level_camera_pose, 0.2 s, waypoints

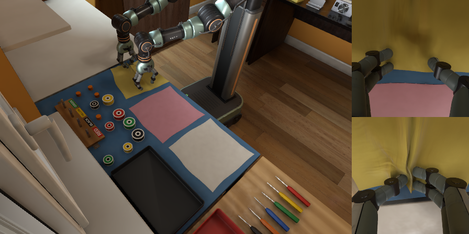R -215 821 1035, 3 100 0, -81 2 -59, 6, tips 0 -13 144, 12 11 145, -12 11 145. L -104 811 876, 0 100 0, 81 0 59, 52, tips 0 35 146, 12 -34 147, -12 -34 147. Base. Camera 837, 4 77 63, 100 -5 0
R446705509503600500419502441006t500500500i500500500m500500500 L474703469500600500581500559052t500500500i500500500m500500500 B500500500

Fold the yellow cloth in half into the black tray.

R446706509503600500419502441011t500499500i500502501m500503501 L474705469499600501581500559052
